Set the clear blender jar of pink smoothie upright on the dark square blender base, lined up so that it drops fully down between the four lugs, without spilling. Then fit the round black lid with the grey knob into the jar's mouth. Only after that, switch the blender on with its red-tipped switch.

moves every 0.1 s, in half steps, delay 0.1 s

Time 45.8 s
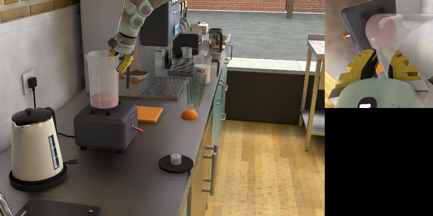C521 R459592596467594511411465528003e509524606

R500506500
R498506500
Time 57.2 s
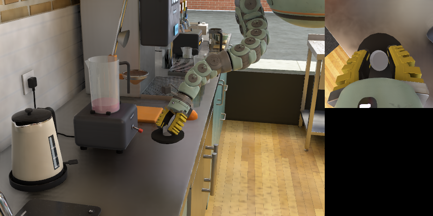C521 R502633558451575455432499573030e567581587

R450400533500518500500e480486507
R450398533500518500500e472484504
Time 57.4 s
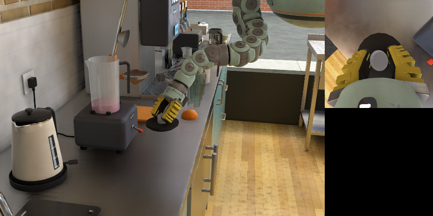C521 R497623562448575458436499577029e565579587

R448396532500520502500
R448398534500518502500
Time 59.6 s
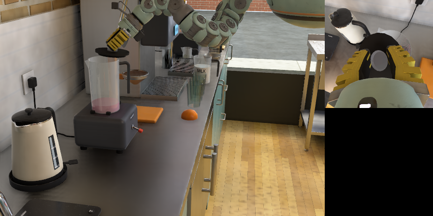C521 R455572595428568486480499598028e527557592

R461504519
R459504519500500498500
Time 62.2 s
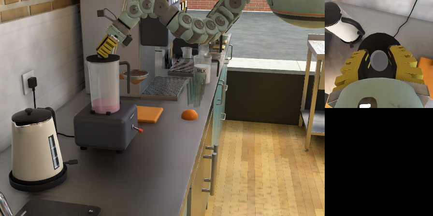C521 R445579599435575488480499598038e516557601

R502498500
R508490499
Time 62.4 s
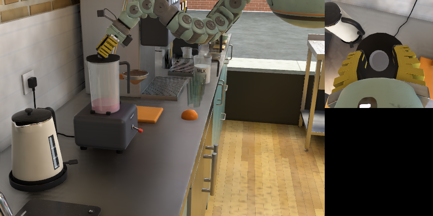C521 R445579599435575488480499598047e516557601

R518476501
R542472497500502500500
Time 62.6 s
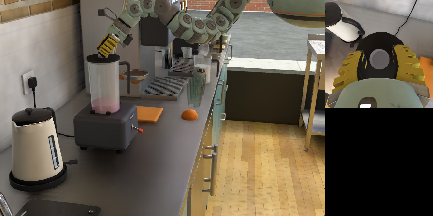C521 R446578599435575487480499598047e517557601

R569476489500504502500
R593500478500506502500
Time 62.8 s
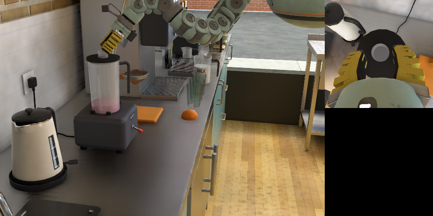C521 R451574599435575488480499598047e519556598

R602522473500508504500
R597550475502510504500
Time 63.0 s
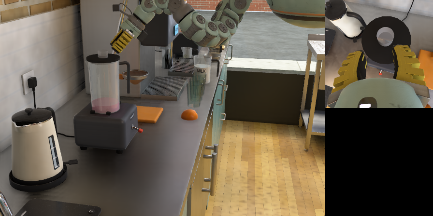C521 R461574597434574488482500598047e526556592

R583574480502508504500
R565594488502508504500
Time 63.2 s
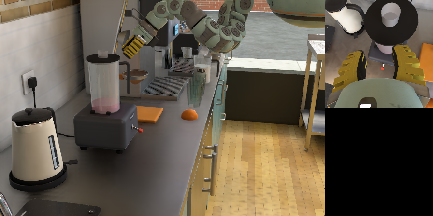C521 R470580594432573491485499599047e537560587

R552606493500506504500
R542610495500506504500
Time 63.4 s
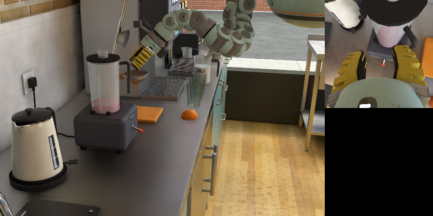C521 R476590593431572492487499599047e547566587

R538612495500506504500e566558522
R540612493
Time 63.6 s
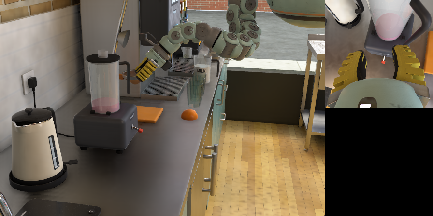C521 R480601592430571493489498599047e555572588

R540612495500506504500
R540610493
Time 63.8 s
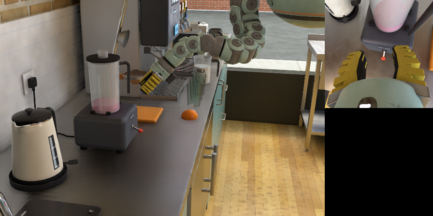C521 R484612592430571494490498599047e561577590

R540610493498504504500
R538606495498504504500
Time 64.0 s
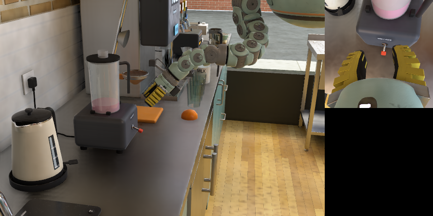C521 R488623591429570496491498600047e565582592

R536602496498504504500
R528582496498504502500
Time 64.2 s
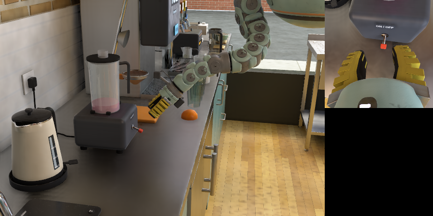C521 R491634591428569496493498600047e569586593

R522560497
R512532497
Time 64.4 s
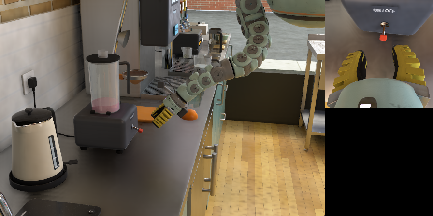C521 R494642590427569497494498600047e570589593

R504512500498500502500
hold
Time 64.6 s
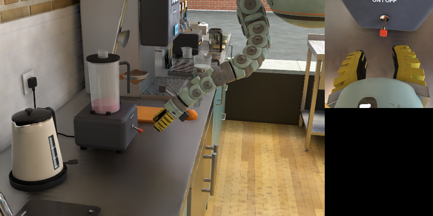C521 R495645590427569497494498600047e571591593

hold
hold
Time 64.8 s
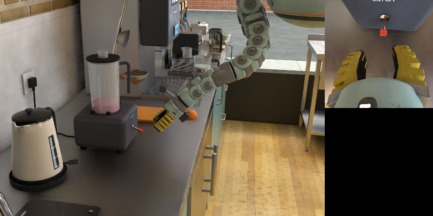C521 R495645590427568497494499600047e571591594

R490518501500500500460
R482536503500500500460
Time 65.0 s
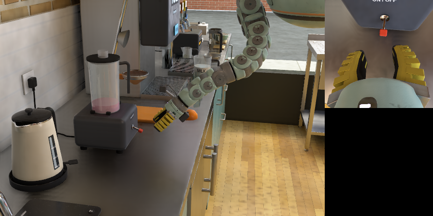C521 R495645590427568497494499600047e571591594

R480544505500502500460
R482542503
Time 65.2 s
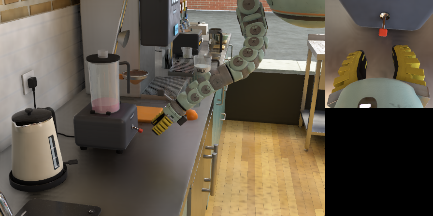C521 R493649591427568497495499600044e568593594

R484544503500500500460
R482540503
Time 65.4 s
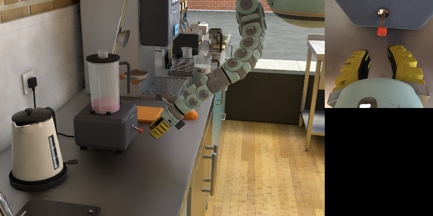C521 R491653591427568498495498600029e564594594

R478534503
R474528502
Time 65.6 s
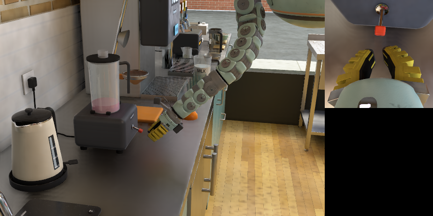C521 R490657592427568498495498600012e560594593

R468522504
R464514504
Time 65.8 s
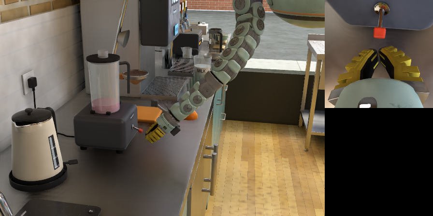C521 R487660592427568498495498600000e555594594

R462504507498500502500
R474492506
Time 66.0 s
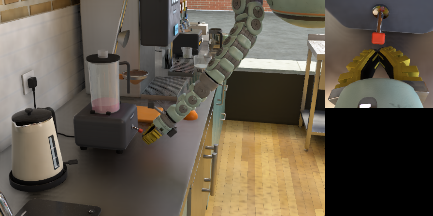C521 R484661593427568498495498600000e550594594

R492482505500498500500
R504476500500498498500
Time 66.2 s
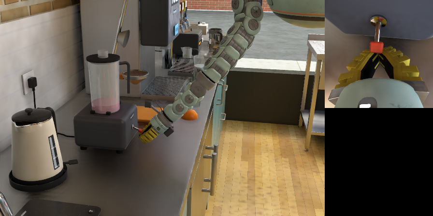C521 R482660593427568498495499600000e548594596

R506472500
R504472500
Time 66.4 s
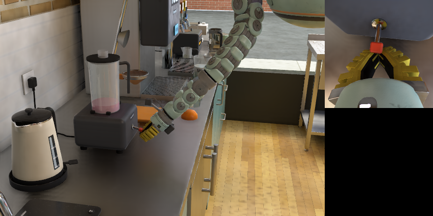C521 R482658593427569497495499600000e550594596

R502472496
R500474498
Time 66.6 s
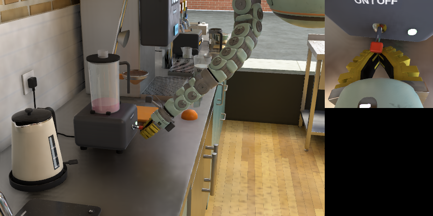C521 R483655593427569497495499600000e553594596

R500478498
R500486500
